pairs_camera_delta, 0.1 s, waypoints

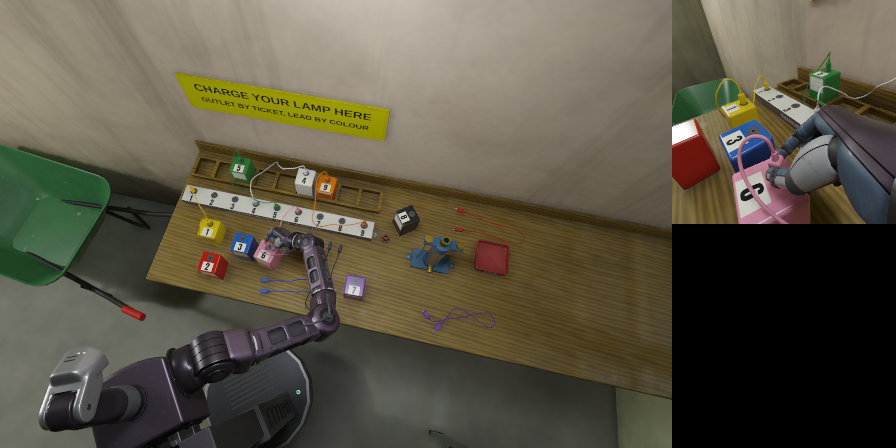R -241 72 1323, -67 51 54, -39 -86 32, 3, tips 13 29 105, 14 50 105, 5 38 53, -9 36 47, -18 35 42. Base. Camera 1387, -1 -37 -93

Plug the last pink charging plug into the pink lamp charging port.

position x=+0 y=+5 z=+7 rotation rx=+2.3 ry=-1.0 rz=+0.4 grip=-3 thumb thumb_x=+1 thumb_y=+16 thumb_z=-6 index index_x=+2 index_y=-15 index_z=-6 middle middle_x=+0 middle_y=+0 middle_z=+0 ring ring_x=+0 ring_y=+0 ring_z=+0 little little_x=+1 little_y=-1 little_z=+1 | base forward=+0 left=+0 turn_left=+0.0
